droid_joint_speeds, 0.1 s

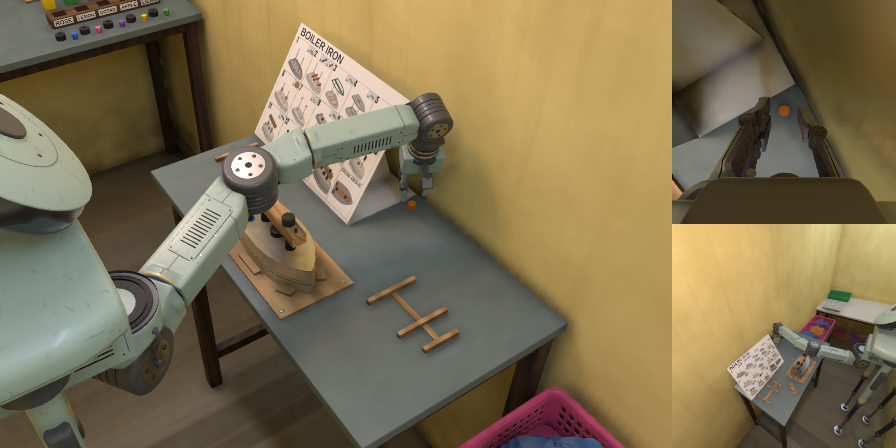R joints -34 104 96 49 93 90 105, 928 172 60, 15 27 -95, 87 -49 -1, 35. Torso joints 605. Base. Camera 122 -726 1023, 41 62 -67, 83 -55 0

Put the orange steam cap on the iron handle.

[-0.01, -0.04, 0.02, 0.04, 0.02, -0.04, -0.03, 0.71, -0.001, 0.000, 0.000, 0.00]
